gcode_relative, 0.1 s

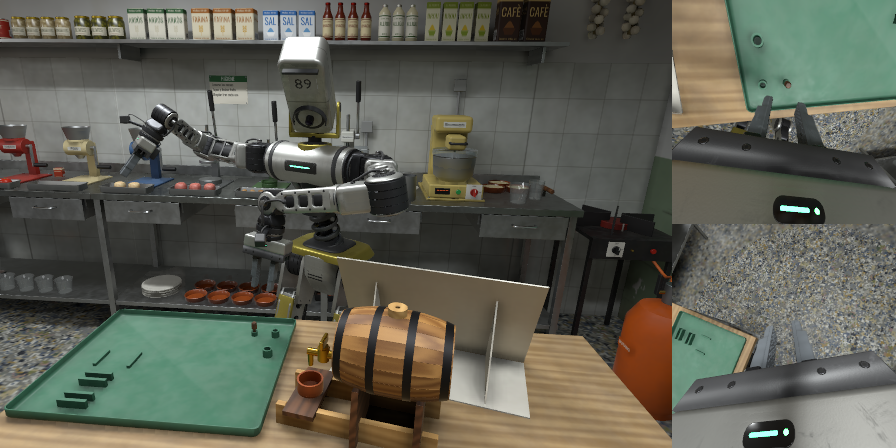R 374 -474 1167, 55 -29 -78, -47 -88 0, 23. L 372 89 948, 16 -7 -98, 25 -96 11, 32. Base. Camera 1074 784 1403, -79 -54 -29, -57 82 2

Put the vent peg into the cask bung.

T2 G91 G1 X0.2 Y-6.1 Z-15.2 A2.1 B-2.8 C-0.3 S32.2
